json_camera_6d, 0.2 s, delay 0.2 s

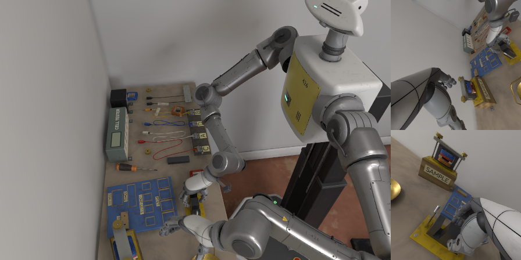R -4 287 1172, -2 72 69, -99 10 -13, 39, tips 14 23 134, 26 78 135, 6 78 136, -11 43 70. L -32 313 772, -44 78 44, 61 62 -49, 104, tips 9 10 133, 25 -112 135, 6 -113 135, -11 -113 131. Base. Camera 1109, 0 -70 -71
{"right": {"position": [-0.004, 0.287, 1.172], "rotation": [0.162, 0.684, -0.711, -0.987, 0.098, -0.131], "gripper": 0.039, "thumb": [0.014, 0.023, 0.134], "index": [0.026, 0.078, 0.135], "middle": [0.006, 0.078, 0.136], "ring": [-0.011, 0.043, 0.070]}, "left": {"position": [-0.032, 0.313, 0.772], "rotation": [0.661, -0.053, 0.749, 0.610, 0.620, -0.494], "gripper": 0.104, "thumb": [0.009, 0.010, 0.133], "index": [0.025, -0.112, 0.135], "middle": [0.006, -0.113, 0.135], "ring": [-0.011, -0.113, 0.131]}, "base": [0.000, 0.000, 0.000]}

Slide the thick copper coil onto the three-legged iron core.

{"right": {"position": [-0.014, 0.221, 1.196], "rotation": [0.122, 0.672, -0.731, -0.984, -0.016, -0.179], "gripper": 0.061, "thumb": [0.012, 0.011, 0.134], "index": [0.026, 0.090, 0.136], "middle": [0.006, 0.091, 0.136], "ring": [-0.011, 0.043, 0.071]}, "left": {"position": [-0.032, 0.313, 0.772], "rotation": [0.661, -0.053, 0.749, 0.610, 0.619, -0.495], "gripper": 0.104, "thumb": [0.009, 0.010, 0.133], "index": [0.025, -0.112, 0.135], "middle": [0.006, -0.113, 0.135], "ring": [-0.011, -0.113, 0.131]}, "base": [0.000, 0.000, 0.000]}
